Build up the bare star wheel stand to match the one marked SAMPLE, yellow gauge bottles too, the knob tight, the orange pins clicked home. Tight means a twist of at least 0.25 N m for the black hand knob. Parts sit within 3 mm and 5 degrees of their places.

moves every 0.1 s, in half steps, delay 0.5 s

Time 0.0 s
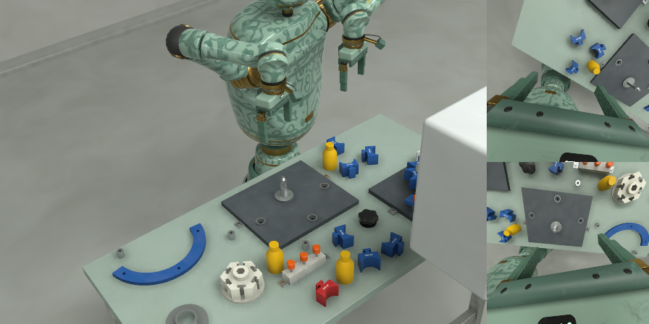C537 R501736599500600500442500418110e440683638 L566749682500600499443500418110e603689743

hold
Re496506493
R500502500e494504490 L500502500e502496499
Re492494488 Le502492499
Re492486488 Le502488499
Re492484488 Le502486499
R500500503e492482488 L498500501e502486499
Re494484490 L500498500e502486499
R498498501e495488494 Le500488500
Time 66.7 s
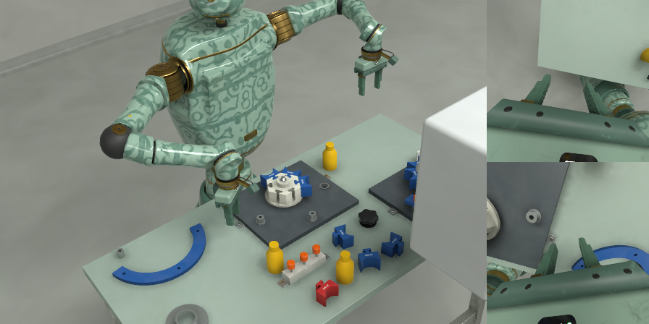C537 R458799580501600500466501406042e386723582 L586779716500600500419499441064e568723786

R367500477e426514592
R367500477500500503500e441516591
R370500478e456512580
R368502479500500503500e465512575
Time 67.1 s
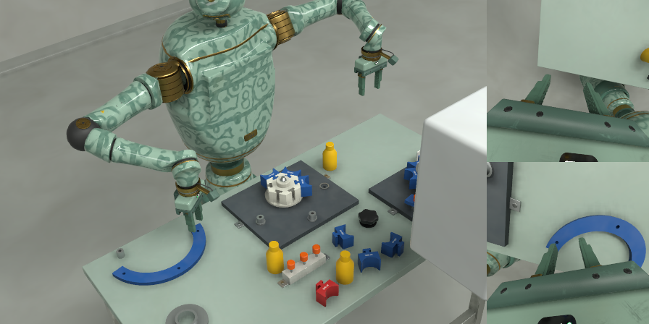C537 R434799576501600501466501406042e367724595 L586779716500600500419499441064e568723786

R384516481e476514558
R412534486
R447540490
R474532494
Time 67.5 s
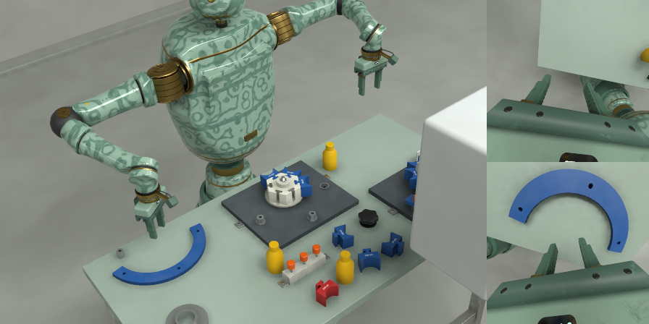C537 R404799571501600500466501406042e349727619 L586779716500600499419499441064e568723786

R490520498
hold
R500502500
hold
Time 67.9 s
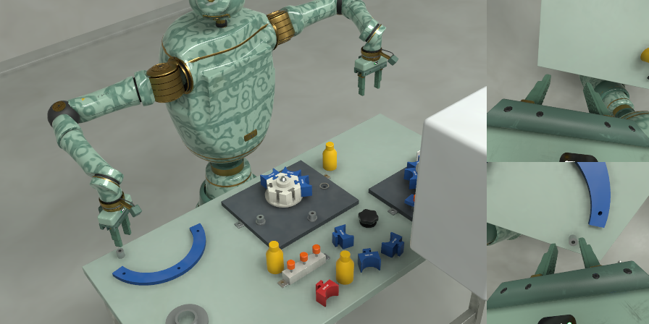C537 R382804568501600501466501406042e346730627 L586779716500600500419500441064e568723786

hold
hold
R501506502
R501514502
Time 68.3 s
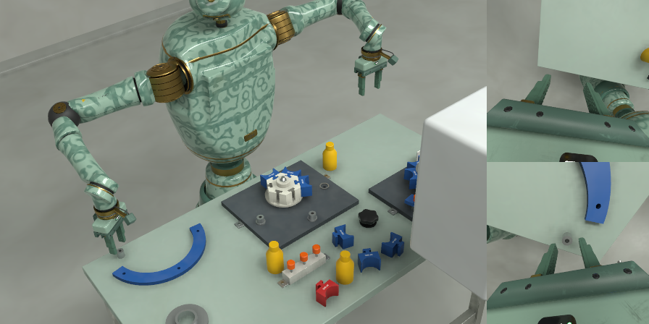C537 R380808568500600500466500406042e346730627 L586779716500600500419500441064e568723786

R501524502
R503530500498500501500e505510493
R501528502e503512497
R500518500
R498510501
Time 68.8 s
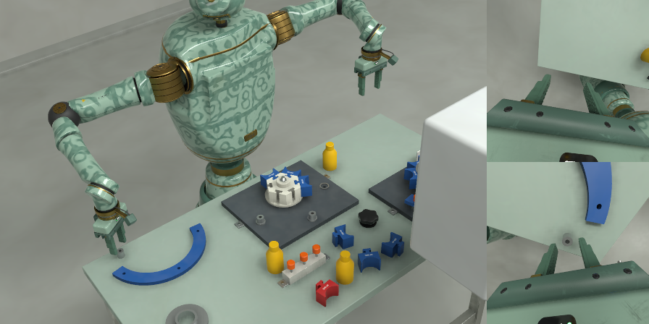C537 R381809568500600500466500406042e346730626 L586779716500600500419500441064e568723786

R500506500500500500460
R500502500500500500460
R500500500500500500477
hold
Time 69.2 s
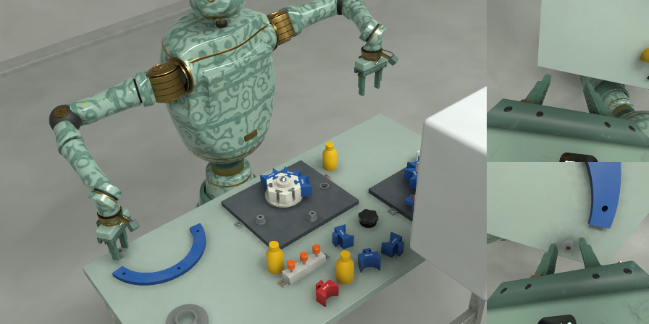C537 R381815568499600500466500406042e347732625 L586779716500600500419500441064e568723786

R500498500
R501490502
R505478503
R523454509
